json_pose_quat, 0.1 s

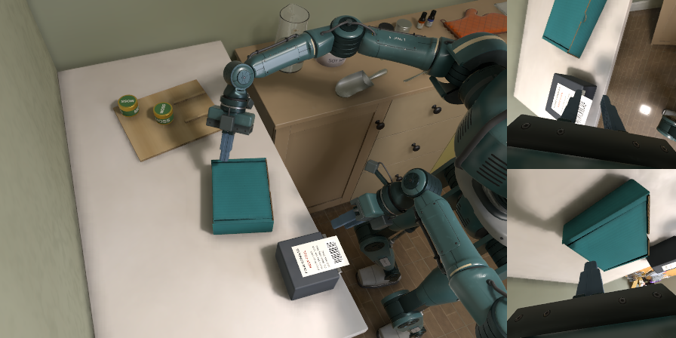R 671 -196 113, 27 52 -81, -89 46 1, 0. L 433 47 109, 57 -16 -81, -82 -15 -55, 36. Base. Camera 770 465 961, -15 -57 -80, -98 21 4
{"right": {"position": [0.671, -0.196, 0.113], "rotation": [0.261, -0.492, 0.815, 0.161], "gripper": 0.000}, "left": {"position": [0.433, 0.047, 0.109], "rotation": [0.139, -0.705, 0.638, -0.276], "gripper": 0.036}, "base": [0.000, 0.000, 0.000]}

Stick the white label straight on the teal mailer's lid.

{"right": {"position": [0.671, -0.195, 0.113]}, "left": {"position": [0.429, 0.060, 0.109], "rotation": [0.217, -0.693, 0.625, -0.287]}}
